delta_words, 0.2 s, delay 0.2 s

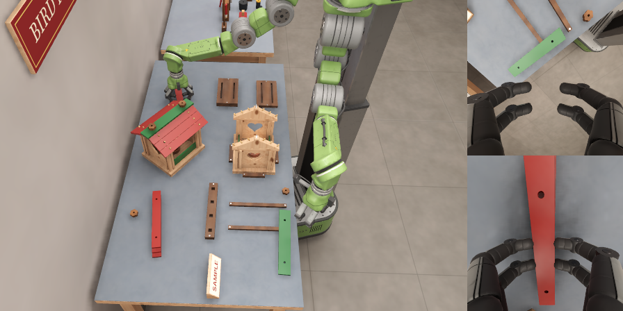R -239 1240 1330, 0 100 1, 98 0 20, 27, tips 18 -23 130, 18 20 130, -18 20 130, -18 -22 131. L 262 1050 601, 0 100 -1, 67 1 74, 39, tips 18 28 131, 18 -27 131, -18 -27 130, -18 27 130. Base. Camera 1254, 1 78 62, 100 -1 0

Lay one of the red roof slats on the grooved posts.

R up 8 close 16t500505497i500492496m500491496r500511495 L right 0 close 1t500499500i500500500m500500500r500500500 B500500500
